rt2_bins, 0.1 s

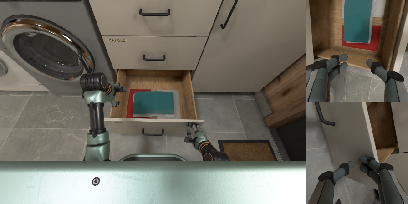R 350 -199 301, 75 17 -64, 67 -22 71, 12, tips 0 -16 145, 12 13 146, -12 13 146. L 493 183 402, 34 -11 -93, -94 -2 -34, 44, tips 0 31 145, 12 -30 146, -12 -30 147. Base. Head 0 60. Camera 117 0 995, 50 0 -87, 0 -100 0

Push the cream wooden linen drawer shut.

0 133 127 128 128 128 128 225 128 128 128 128 128 128 128 128 128 128 128 128 128 128 128 167 128 128 128 128 128 128 128 128 128 128 128 128 128 128
